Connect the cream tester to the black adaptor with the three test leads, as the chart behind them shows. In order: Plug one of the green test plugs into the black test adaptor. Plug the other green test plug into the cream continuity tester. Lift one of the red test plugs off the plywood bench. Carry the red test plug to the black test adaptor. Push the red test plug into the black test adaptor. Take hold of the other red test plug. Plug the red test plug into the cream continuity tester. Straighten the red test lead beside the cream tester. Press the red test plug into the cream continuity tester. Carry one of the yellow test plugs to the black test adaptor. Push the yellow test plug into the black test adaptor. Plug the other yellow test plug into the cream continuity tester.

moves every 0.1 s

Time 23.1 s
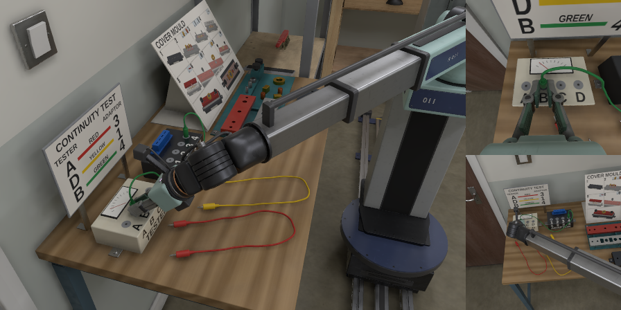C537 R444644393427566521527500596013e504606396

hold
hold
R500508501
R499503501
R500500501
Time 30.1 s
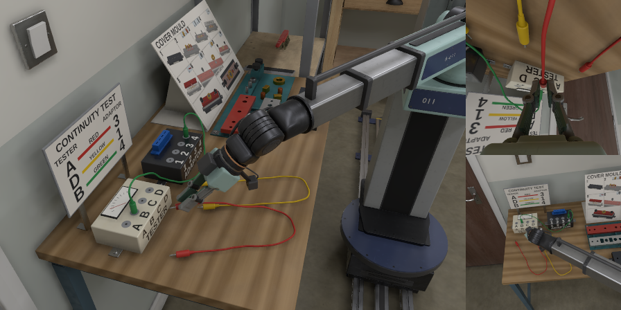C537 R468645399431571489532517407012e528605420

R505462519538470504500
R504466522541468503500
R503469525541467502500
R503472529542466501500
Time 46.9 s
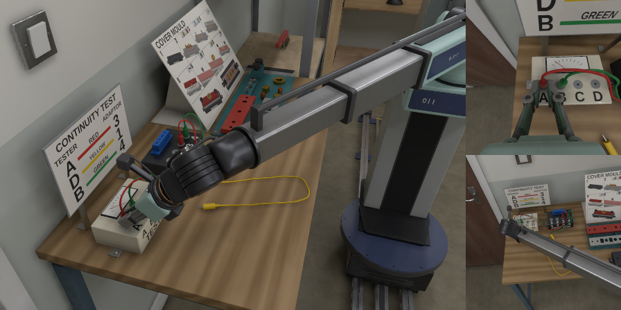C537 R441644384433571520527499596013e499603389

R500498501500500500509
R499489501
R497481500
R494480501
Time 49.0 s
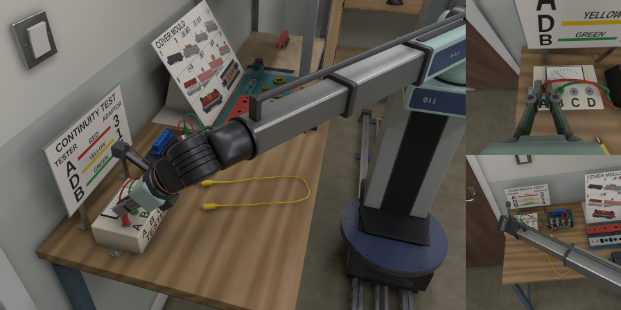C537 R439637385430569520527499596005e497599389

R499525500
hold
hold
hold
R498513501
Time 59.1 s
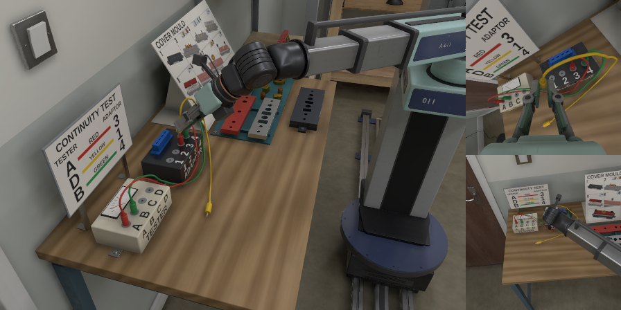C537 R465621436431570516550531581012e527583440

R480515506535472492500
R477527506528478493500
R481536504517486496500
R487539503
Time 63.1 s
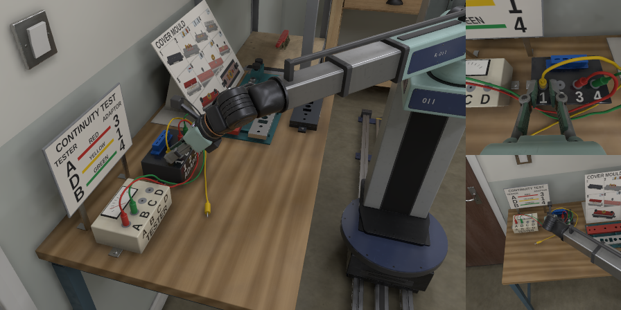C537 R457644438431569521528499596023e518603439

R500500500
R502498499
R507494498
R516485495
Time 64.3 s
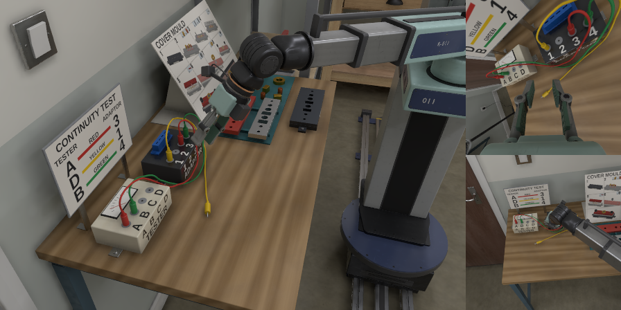C537 R478626430448584487560547565034e530582447

R510501487457525475500
R507507487459525472500
R504512486462525468500
R501517486466525466500
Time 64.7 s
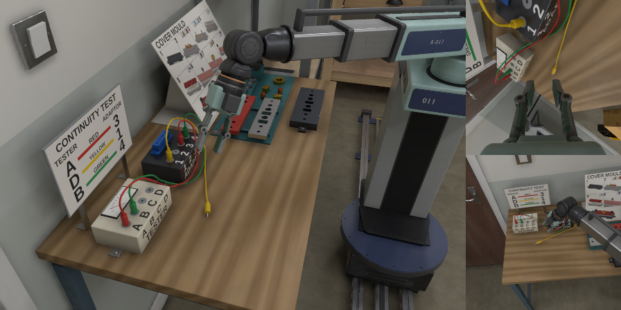C537 R480629425470586458589541519034e522582457

R499521485469524464500
R498527483475520467500
R497530482482515473500
R497530483489509482500
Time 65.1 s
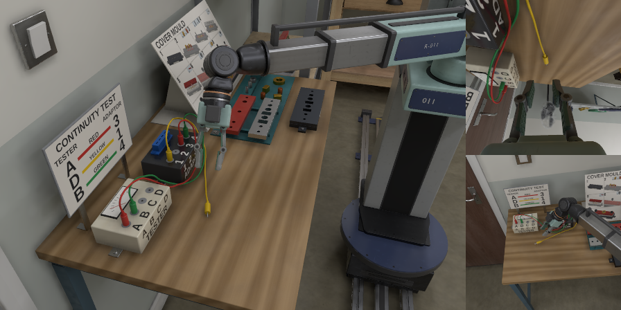C537 R480638419490579440599505490034e510592462

R498524487
R498515492
hold
hold
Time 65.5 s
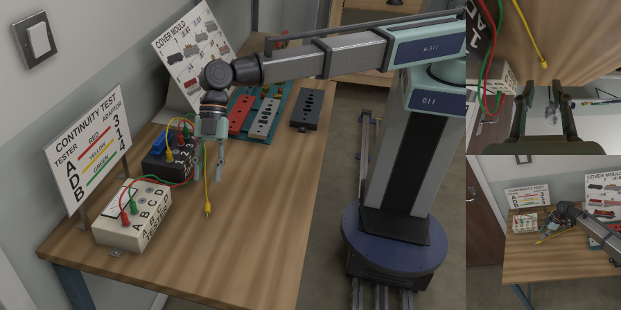C537 R479643416492578438599500487034e507599460

hold
hold
R500507498
R499514495
R498525491
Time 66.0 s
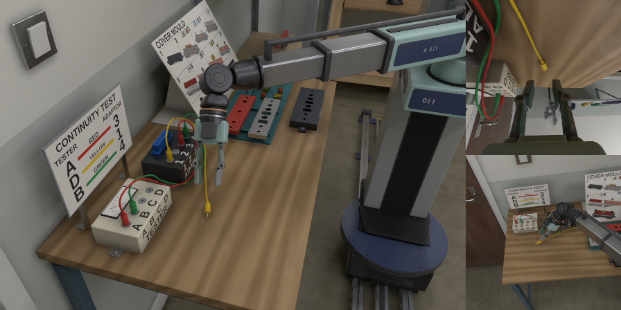C537 R479646415492578438599500488034e507600460

R497531489
R498531489
R499526490
R500519493
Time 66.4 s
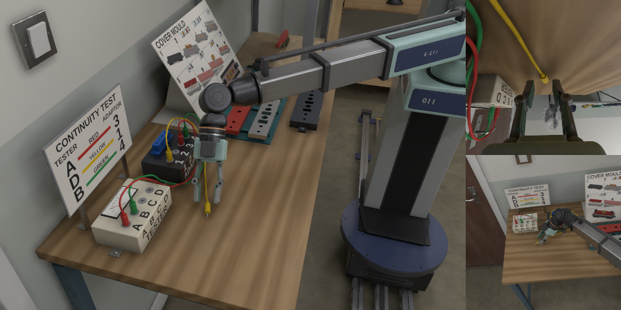C537 R479656411492578438599500488034e506609456

R500513495
hold
hold
hold
R500500500500500500466
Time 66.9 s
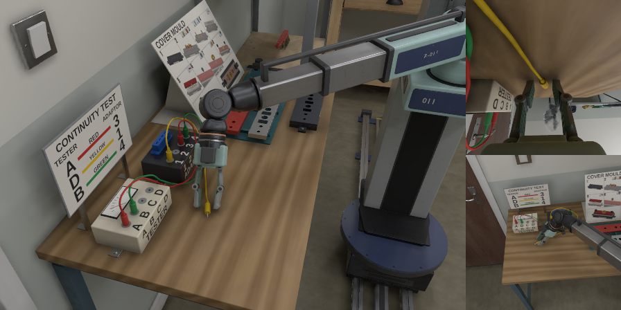C537 R478659411492578438599500488034e506612455

hold
hold
hold
hold
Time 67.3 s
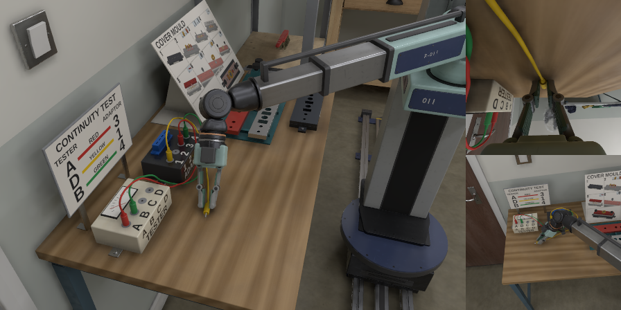C537 R478659410492578438599500488013e506612455

hold
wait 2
R500495501
R501487503500500501500
R500473505502498504500
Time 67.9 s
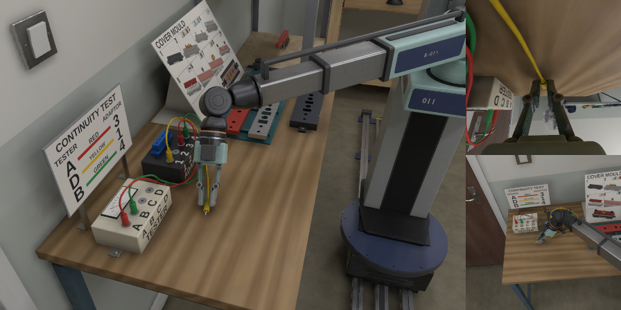C537 R479656411492578438599501488013e506611455

R498461506505496509500
R495456505511491519500
R493457503518486529500
R490460500524481535500
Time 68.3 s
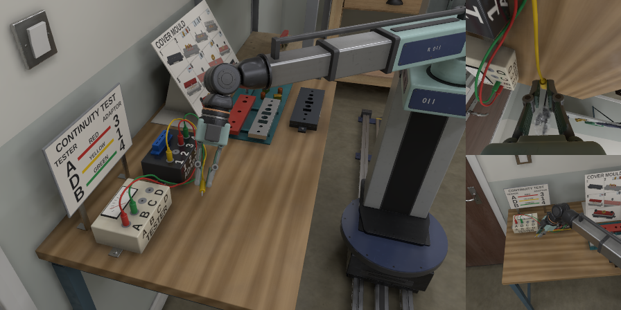C537 R477641413479583448596526502013e511597454

R487463499528479536500
R484467498531479534500
R482470497534479532500
R480474496536479529500
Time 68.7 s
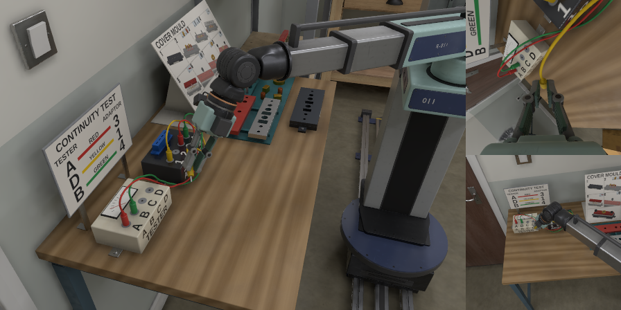C537 R471630412454584471573554541013e519585442

R479477496539479527500
R478481496542480524500
R478484496544481521500
R478489496546482518500
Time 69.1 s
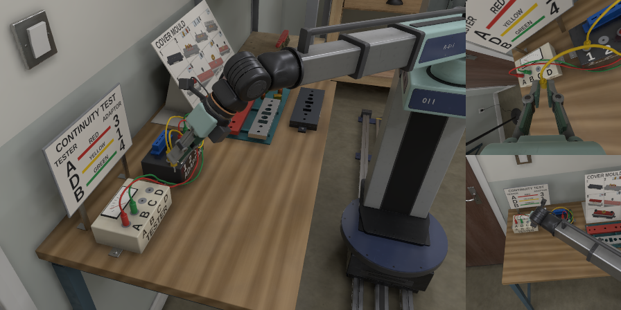C537 R464623410435576497543540581013e522582427

R477495497546484514500
R474511497537489510500
R472526497525493506500
R478538498513496503500
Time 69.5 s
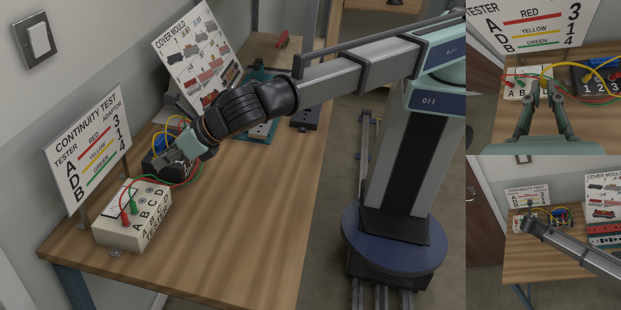C537 R455628409425564517528508596013e519590415

R487540499
R496533501
R498523501
R496512502
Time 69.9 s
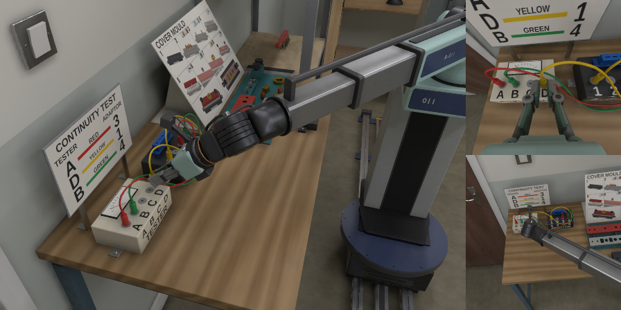C537 R452639409424563518527505596013e516602413

R493504502
R491501503
R490500503
R493500502
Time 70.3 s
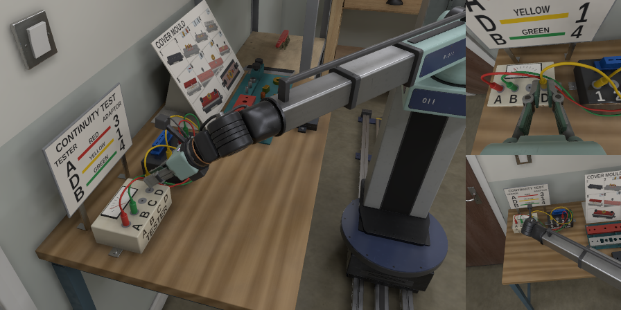C537 R449639410425563518527506596013e513603414

hold
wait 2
R500501500
R500502501
R500504501
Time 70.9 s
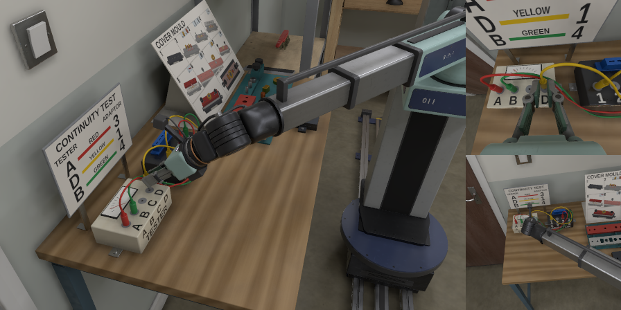C537 R449640410424563518527506596013e512603414

R500506501
R500507500
R500508500
hold
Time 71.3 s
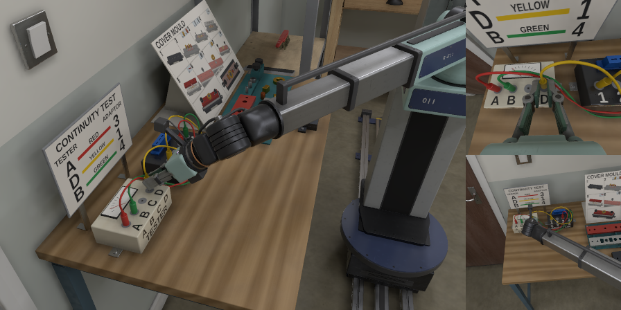C537 R449642410424563518527506596013e512605415

hold
R499502500
hold
hold
R499506500
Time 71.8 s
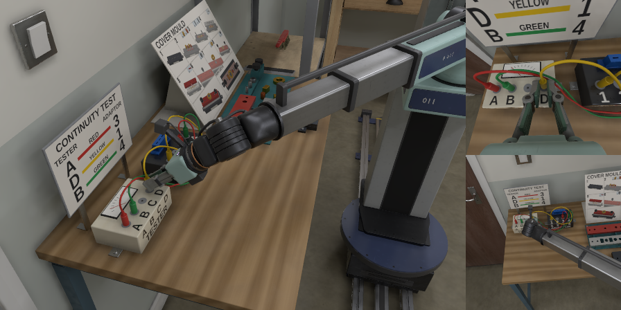C537 R449642410424563518527506596013e512605414

R499511500
R499514500
R499515500
R499512500
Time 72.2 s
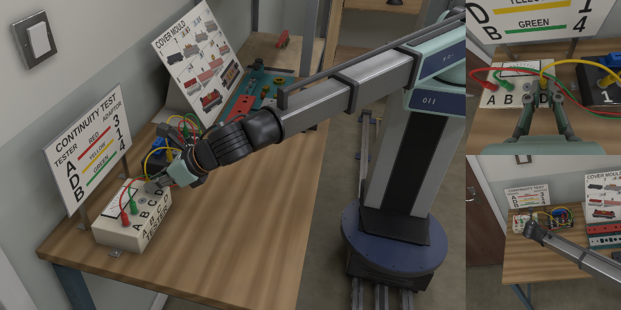C537 R449644410423561518527506596013e513608414

R499511500
R499507500
R499503500
R499500500
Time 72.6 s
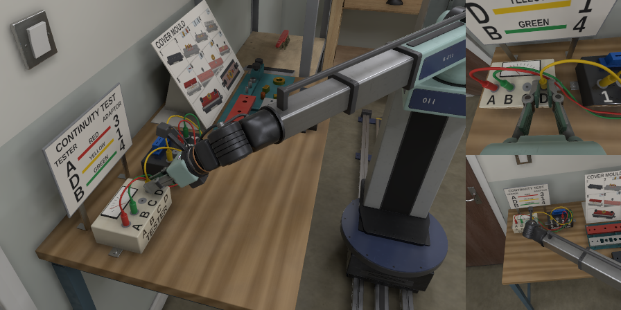C537 R449644410424562518527505596013e513608414

R499498500
hold
R499498500500500500500
hold
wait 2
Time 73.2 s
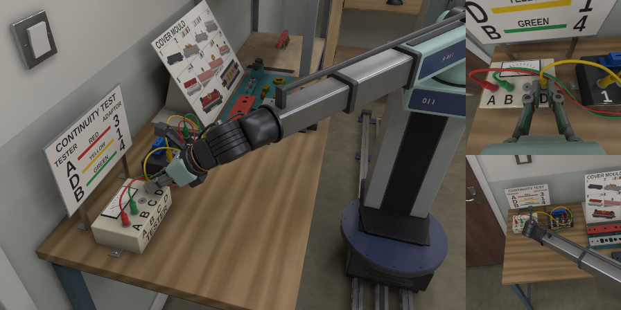C537 R449644410425563518527505596013e512607414

R499498500500500501510
R499498500500500501509
R500499500
hold
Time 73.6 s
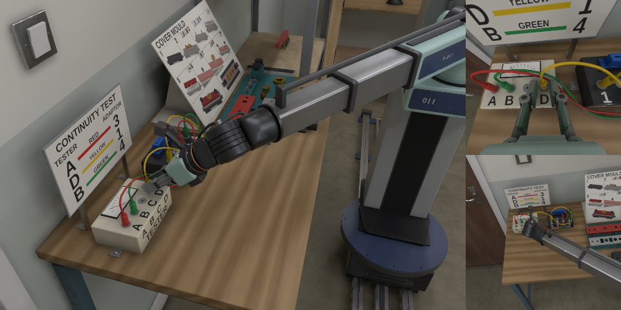C537 R449644410424563518527505596022e512607414

R503499500
R506496499
R513489497
R521482494
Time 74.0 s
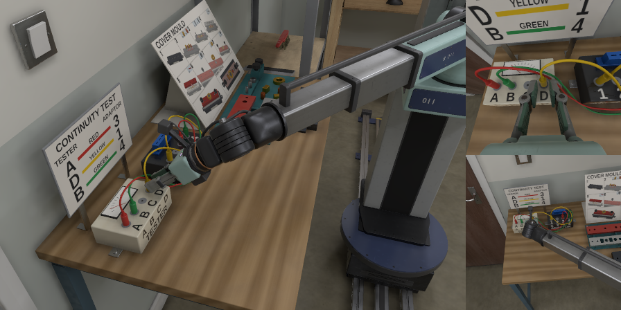C537 R451641410424563518527506596022e514605414

R531473491500500500540
R540467490500500500540
R545463489500500500540
R546462488500500500540
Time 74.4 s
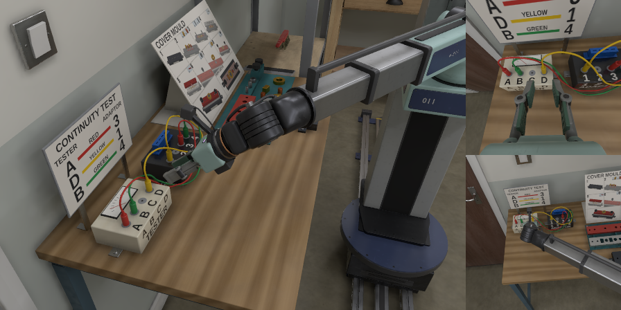C537 R465630406424563518527506596044e526596412

R542466489500500500537
R535471491
R526479494
R517485495
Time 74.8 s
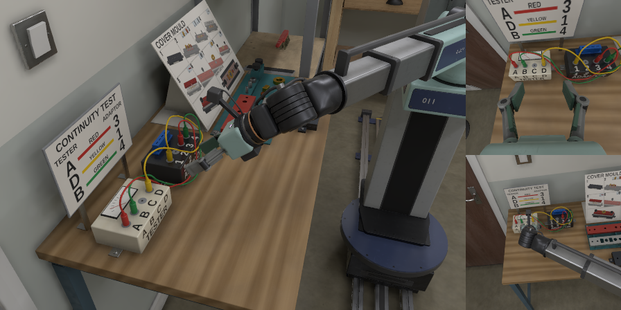C537 R477620404424563518527506596070e538587410

R510492497
hold
hold
hold
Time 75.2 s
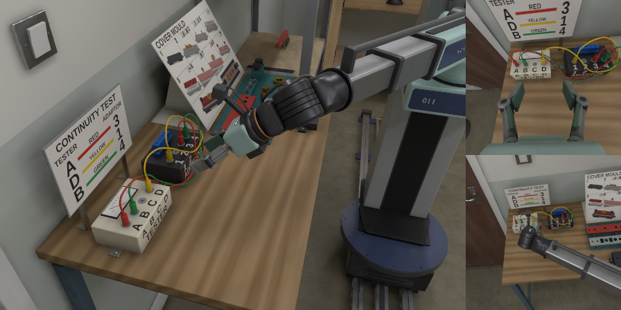C537 R479619403424563518527506596070e541585410

hold
hold
hold
hold
